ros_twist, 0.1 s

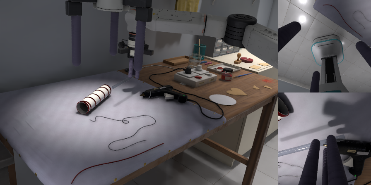R 567 -686 93, -1 -1 -100, 7 -100 1, 17. L 606 -84 328, 0 0 -100, 0 -100 0, 116. Camera 545 445 475, -1 -93 -38, -100 -3 8

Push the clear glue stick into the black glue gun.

right_twist: {linear: {x: 0.034, y: 0.235, z: -0.006}, angular: {x: 0.02, y: -0.01, z: 0.39}}
right_gripper: {position: 0.000}
left_twist: {linear: {x: -0.001, y: -0.015, z: -0.054}, angular: {x: 0.01, y: 0.01, z: -0.09}}
left_gripper: {position: 0.098}
